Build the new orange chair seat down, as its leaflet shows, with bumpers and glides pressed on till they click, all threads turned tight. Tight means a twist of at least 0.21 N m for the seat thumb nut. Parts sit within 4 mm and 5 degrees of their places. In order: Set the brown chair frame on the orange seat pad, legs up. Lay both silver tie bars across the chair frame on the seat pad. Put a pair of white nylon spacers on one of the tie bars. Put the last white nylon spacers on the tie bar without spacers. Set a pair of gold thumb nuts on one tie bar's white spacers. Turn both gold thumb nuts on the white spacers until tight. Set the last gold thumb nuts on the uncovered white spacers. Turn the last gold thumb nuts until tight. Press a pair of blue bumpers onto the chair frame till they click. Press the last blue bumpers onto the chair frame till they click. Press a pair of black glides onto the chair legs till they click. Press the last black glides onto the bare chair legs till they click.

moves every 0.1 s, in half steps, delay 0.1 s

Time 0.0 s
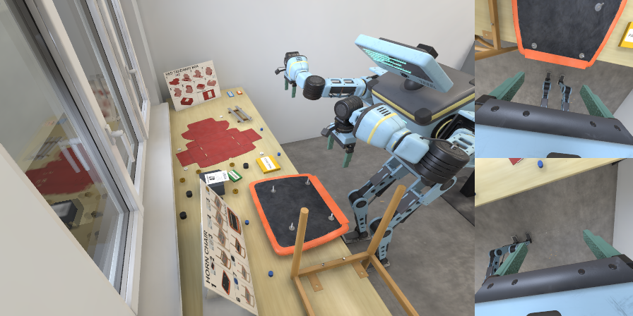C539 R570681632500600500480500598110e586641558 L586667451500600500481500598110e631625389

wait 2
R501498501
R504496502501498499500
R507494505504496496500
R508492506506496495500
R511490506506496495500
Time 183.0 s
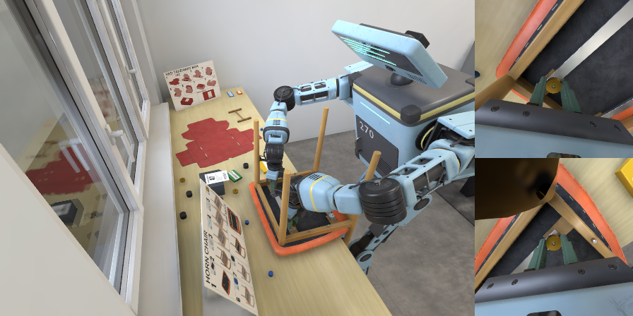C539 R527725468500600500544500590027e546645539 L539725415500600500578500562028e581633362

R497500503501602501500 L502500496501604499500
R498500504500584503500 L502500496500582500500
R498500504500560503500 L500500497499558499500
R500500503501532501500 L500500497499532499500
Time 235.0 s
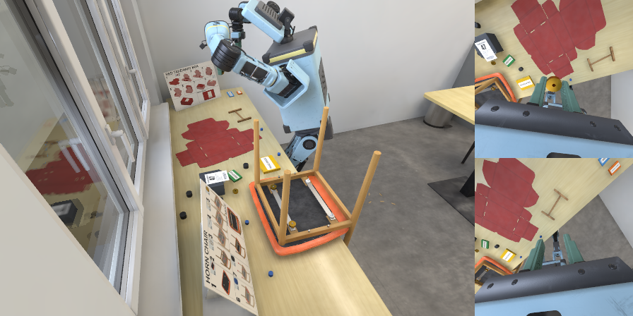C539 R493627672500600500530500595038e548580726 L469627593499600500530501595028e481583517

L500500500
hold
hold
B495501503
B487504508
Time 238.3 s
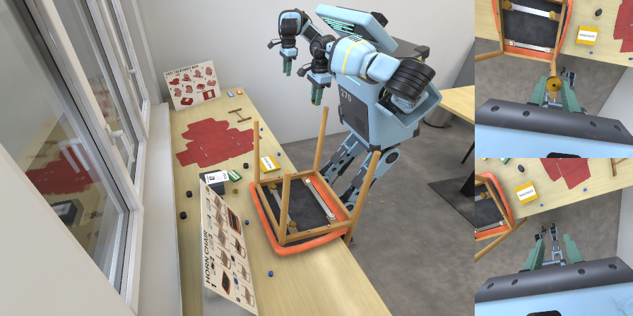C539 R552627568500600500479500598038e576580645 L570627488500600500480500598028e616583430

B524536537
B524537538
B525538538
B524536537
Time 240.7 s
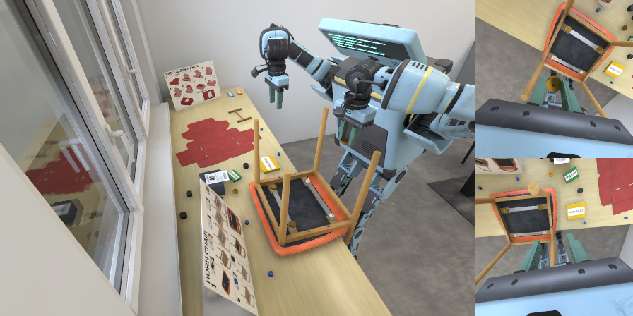C539 R527628489500600500466500594050e536581567 L577627420500600500454500589028e639583376

R408510477500536500500
R408510477500536503500
R408514477500536503500
R408520477500536500500
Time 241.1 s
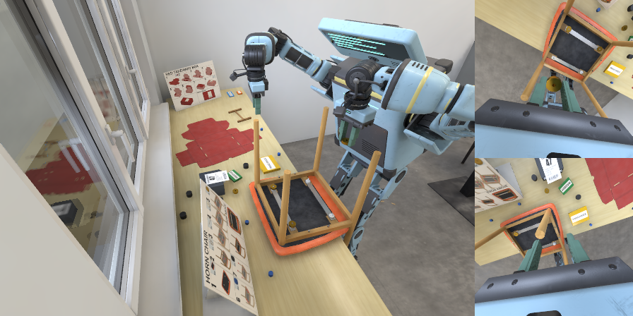C539 R507630485500600500493500600050e534583558 L577627420500600500454500589028e639583376

R408532477500536500500e487524440
R415552479500534503500e486530445
R426568483500528503500e483540454
R443586487501522501500e482550465
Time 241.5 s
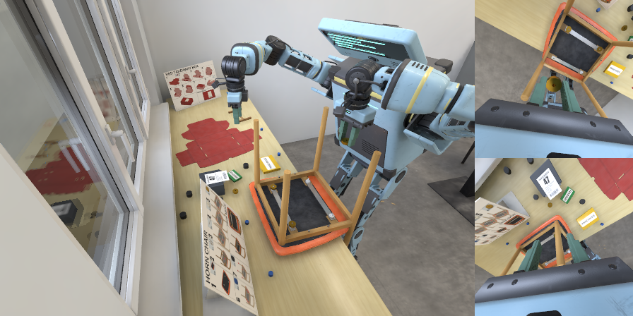C539 R488639480500600500519500598050e531589546 L577627420500600500454500589028e639583376

R458590489499516501500e482548476
R476604494499510501500e482546492
R487602498e484540500
R496604498
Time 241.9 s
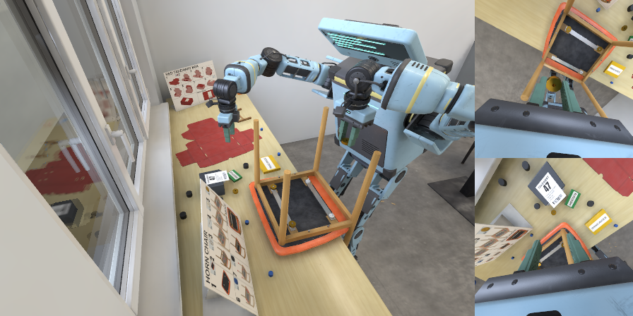C539 R480659478500600500529500596050e527599540 L577627420500600500454500589028e639583376

R497606500
R500604500500500500500
R500604500e491546490
R500604500
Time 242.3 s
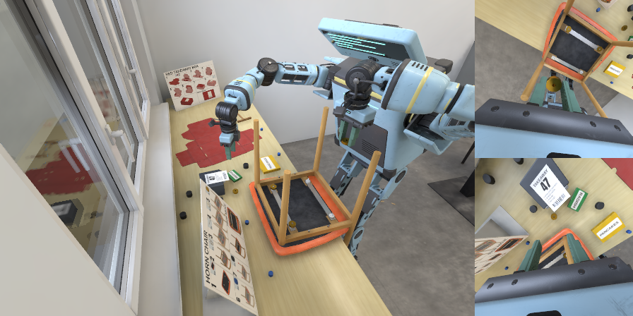C539 R480682478500600500529500596050e523610540 L577627420500600500454500589028e639583375

R500604500
R500604500
R500600500
R500592500e503550479
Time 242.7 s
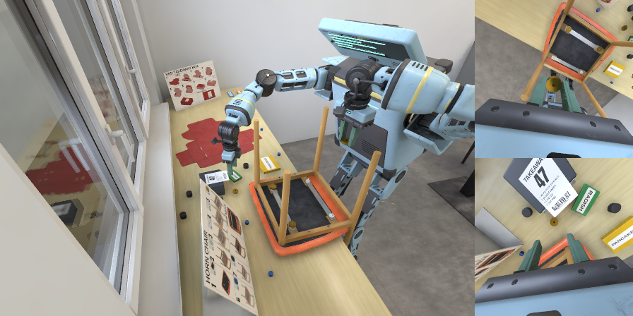C539 R480705478501600500529500596050e522622537 L577627420500600500454500589028e639583375

R500582500
R500562500
R500542500
R500520500
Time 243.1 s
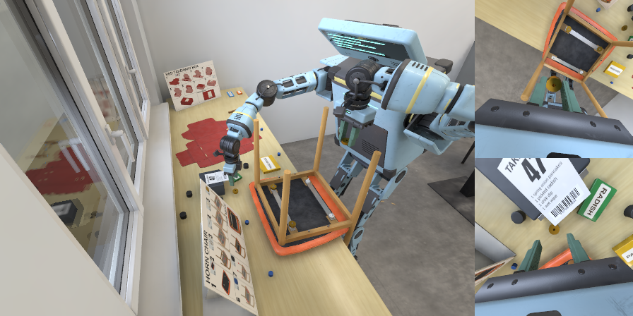C539 R480721478501600500529500596050e523633533 L577627420500600500454500589028e639583375

R500506500
hold
hold
R500516500
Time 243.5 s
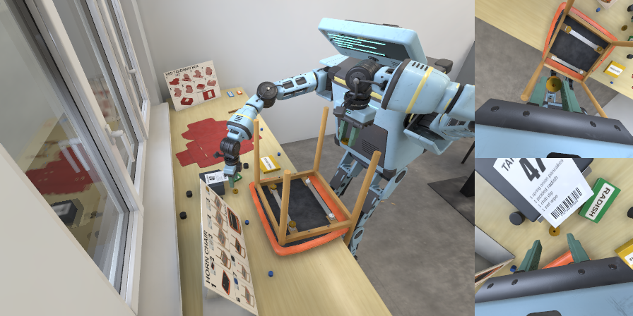C539 R480723478500600500529500596050e524635533 L577627420500600500454500589028e639583376

R503534500501502501500
R506546500
R503544500
R500542500
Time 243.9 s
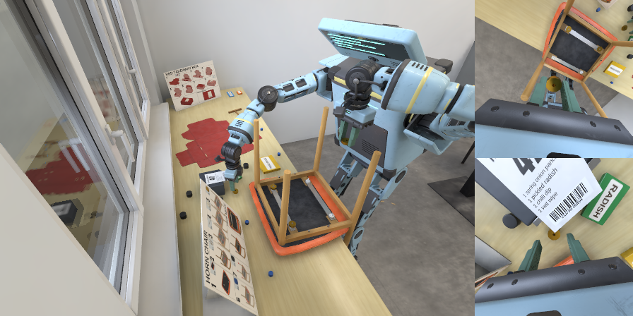C539 R480730478500600500529500596050e524639531 L577627420500600500454500589028e639583375

R500538500
R501532499
R500526500
R500514500
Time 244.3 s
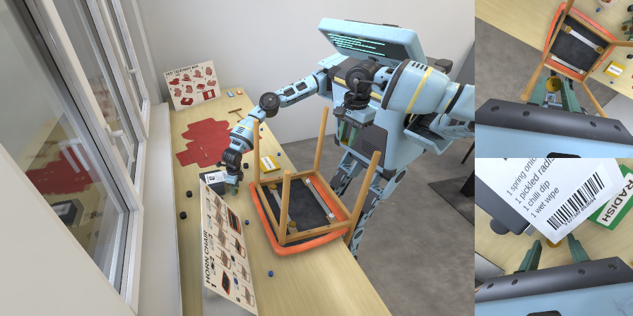C539 R480738478500600500530500596050e527646528 L577627420500600500454500589028e639583375

hold
hold
hold
R500502500500500500460
R500504500500498500460
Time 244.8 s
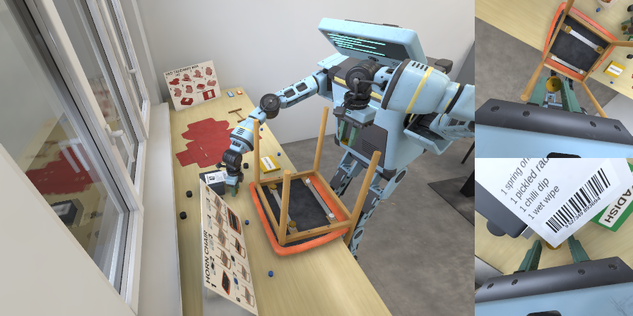C539 R481739478500600500530500596050e527648528 L577627420500600500454500589028e639583376

R500504500500498500460
R500502500500500500464
R500500500
hold
hold
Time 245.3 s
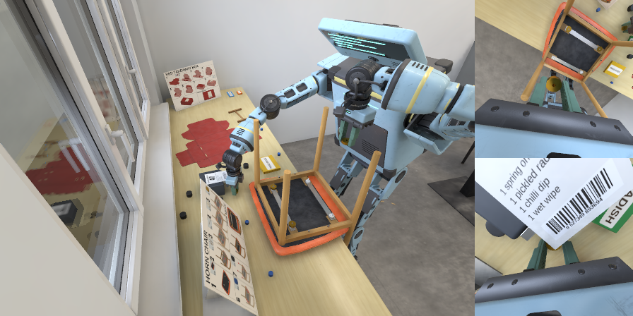C539 R481740478500600500529500596028e527648527 L577627420500600500454500589028e639583375

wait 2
R500476500e491474508
R500452500e486452518
R499432501
R501426501
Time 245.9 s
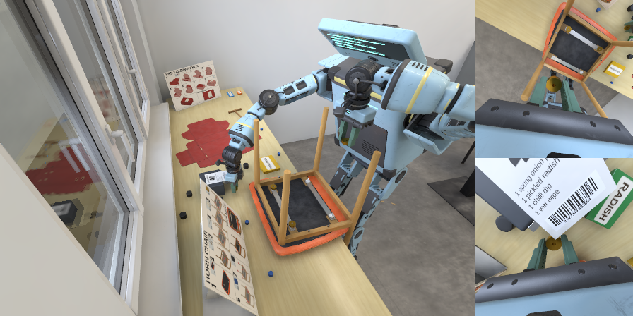C539 R481733478499600500529500596028e526643529 L577627420500600500454500589028e639583375

R501414499
R500402500
R500394500e494428524
R500390500e499428520
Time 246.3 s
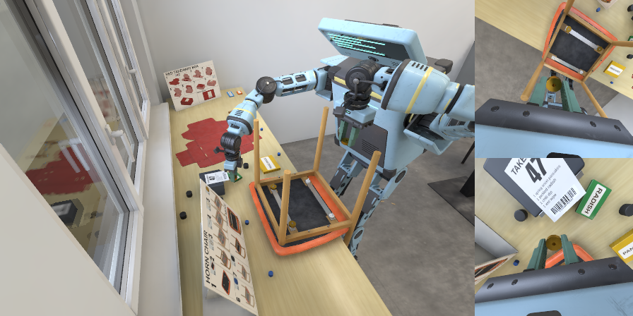C539 R480713478499600500529500596028e523630535 L577627420500600500454500589028e639583375

R500388500e502434517
R501388499e506438516
R501390501e508442515
R500388500e509448510
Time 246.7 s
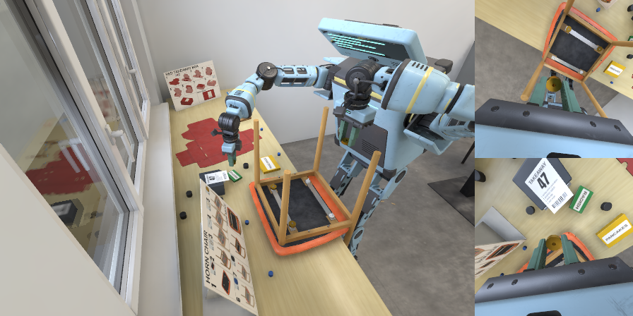C539 R481689478499600500529500596028e523615539 L577627420500600500454500589028e639583375

R501390499e511450504
R501388499e514448501
R503390500e514454498
R503390500500498500500e517456498
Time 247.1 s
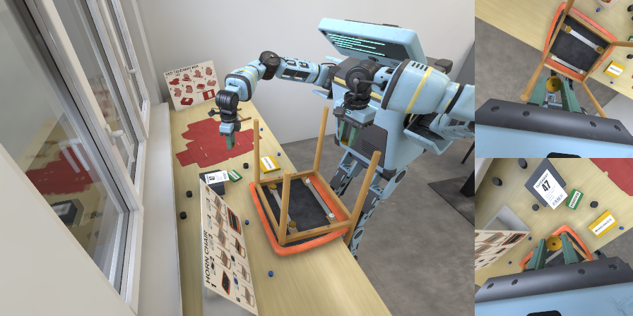C539 R481664478499600500529500596028e525603541 L577627420500600500454500589028e639583375

R513390502500494500500e517454498
R528396507500490500500e516452510
R549406513500482500500e520448528
R570424518499472499500e517452544
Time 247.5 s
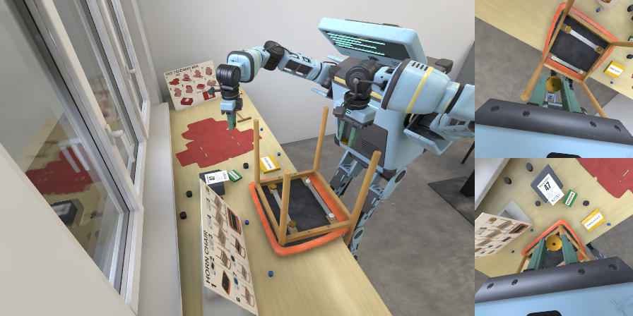C539 R485641479499600500523500597028e529593542 L577627420500600500454500589028e639583376

R584444519499466499500e518460556
R593464524501464499500e516470561
R596482524501462499500e513480558
R598488523499462499500e514484555
